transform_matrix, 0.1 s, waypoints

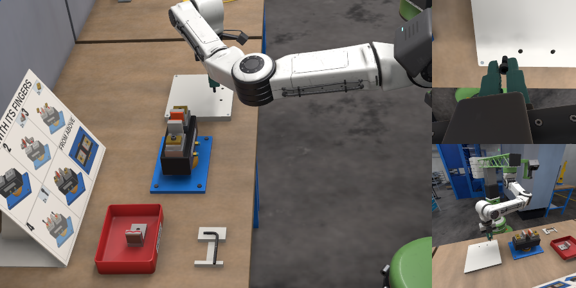R 654 -487 106, 0 0 -100, -24 -97 0, 12. Base. Camera 1137 988 1117, -24 -74 -62, -93 36 -8
matrix: 0.970 -0.245 0.003 0.654 -0.245 -0.970 -0.001 -0.487 0.003 0.000 -1.000 0.106; gripper: 0.012
base: 0.000 0.000 0.000

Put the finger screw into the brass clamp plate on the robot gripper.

matrix: 0.850 0.527 0.003 0.714 0.527 -0.850 -0.002 -0.433 0.002 0.004 -1.000 0.161; gripper: 0.000
